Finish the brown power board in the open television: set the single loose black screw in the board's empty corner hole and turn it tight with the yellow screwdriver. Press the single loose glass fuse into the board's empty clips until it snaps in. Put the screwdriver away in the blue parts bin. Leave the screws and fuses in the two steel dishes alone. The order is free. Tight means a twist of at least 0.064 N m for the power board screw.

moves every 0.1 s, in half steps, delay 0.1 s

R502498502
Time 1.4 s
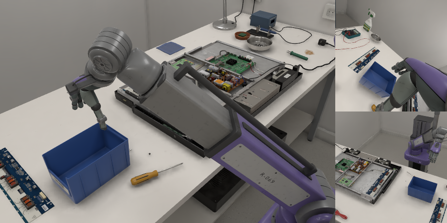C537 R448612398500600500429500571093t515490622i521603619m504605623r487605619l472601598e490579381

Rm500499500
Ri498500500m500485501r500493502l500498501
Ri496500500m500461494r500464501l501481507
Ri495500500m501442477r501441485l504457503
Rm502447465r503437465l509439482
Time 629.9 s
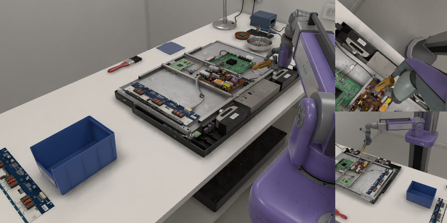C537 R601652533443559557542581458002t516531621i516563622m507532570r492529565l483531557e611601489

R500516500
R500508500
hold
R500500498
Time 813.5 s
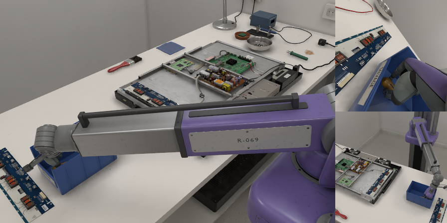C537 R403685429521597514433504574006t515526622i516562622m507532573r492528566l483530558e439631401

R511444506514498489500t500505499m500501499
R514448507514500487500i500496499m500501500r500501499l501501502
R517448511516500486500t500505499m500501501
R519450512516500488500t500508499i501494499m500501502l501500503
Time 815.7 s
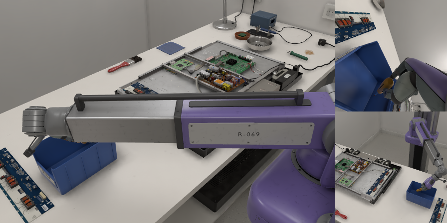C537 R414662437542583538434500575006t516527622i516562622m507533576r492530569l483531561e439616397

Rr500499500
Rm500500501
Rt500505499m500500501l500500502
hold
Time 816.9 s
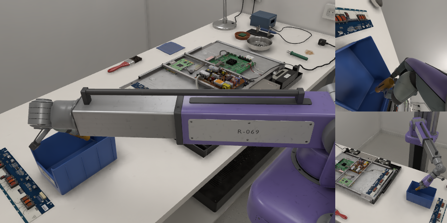C537 R419657441542583537433500575006t515527622i516562622m507533578r492529570l482531563e444612400

hold
hold
hold
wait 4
R504496501t502512497i501487497m500500501r500501500l501501502
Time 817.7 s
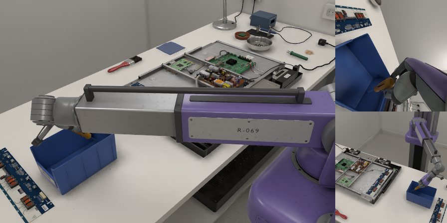C537 R419657442542583538434500575006t515527622i516562622m507533578r492529570l482531563e445612401

Rt504523491i504477492m501500500r500501499l501500501
Rt505533485i506468486m500500497r500500497l501500498
Rm500499496r500499496l501500497
Rt505533485i500468485m500499496r500499496l501500497
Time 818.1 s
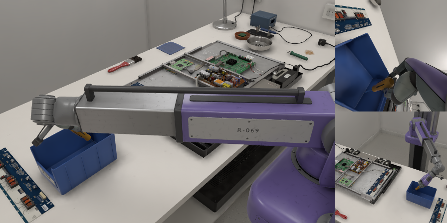C537 R420657442542583538434500575004t514528622i518561622m507533576r492529569l483531561e445612401

Rm500499496r500499496l501500497
Ri506468486m500500496r500500496
hold
R500494500
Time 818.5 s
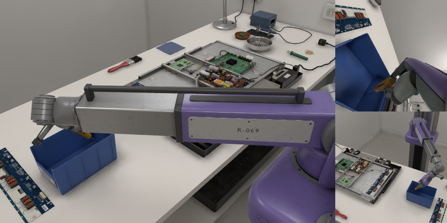C537 R420657442542583538434500575003t515529622i516561622m507533571r493529565l483531558e445612401

R497476495
R494452491
R492420490
R494400491
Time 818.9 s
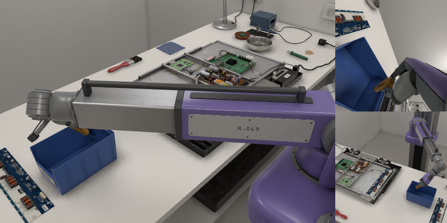C537 R418648440542583537433500575003t515529622i516561622m507533571r493529565l483531558e443604399

R502388500
R511392512500502500500
R527408531497508507500
R541430550497514515500
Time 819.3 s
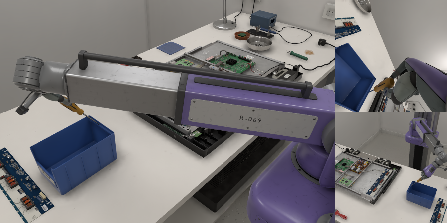C537 R421624444540585535436498577003t515529622i516561622m507533571r493529565l483531558e445585402

R556452570494520522500
R565468582493524524500
R570478587493526524500
R570480587493526526500
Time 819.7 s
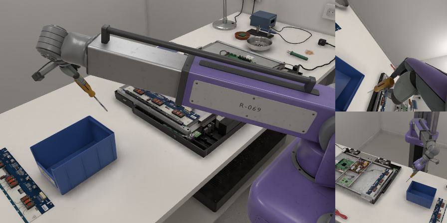C537 R432619459531592525449494586003t515529622i516561622m507533571r493529565l483531558e457577417

R574482589493526526500
R578486588493526524500
R581488583494524520500
R582492579495524513500
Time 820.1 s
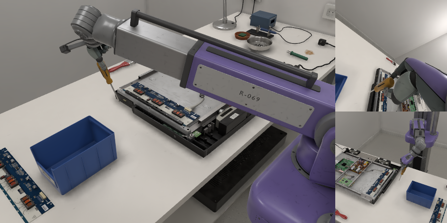C537 R449616479517598514470492595003t515529622i516561622m507533571r493529565l483531558e473574434

R583494574496524511500
R582496568496522509500
R553498540
R519498514500504502500
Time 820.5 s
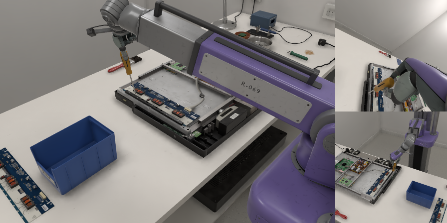C537 R462616490513599509482493598003t515529622i516561622m507533571r493529565l483531558e485573446

hold
hold
hold
hold
hold
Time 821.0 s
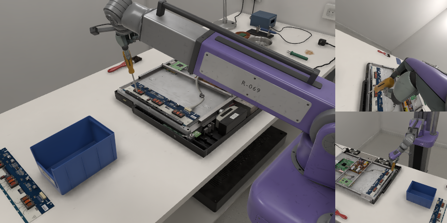C537 R462616490513599510483492598003t515529622i516561622m507533571r493529565l483531558e485574446

R503498497
hold
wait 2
R540496532497510505500
R576496561496520509500
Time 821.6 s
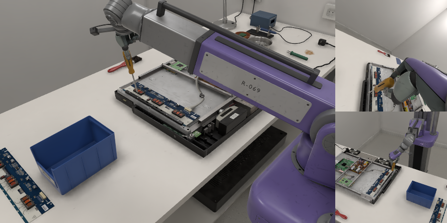C537 R463616490513599510483493598003t515529622i516561622m507533571r493529565l483531558e487573447

R594496576494524511500
R591496573494522509500
R591498573494524509500
R591498571496524511500
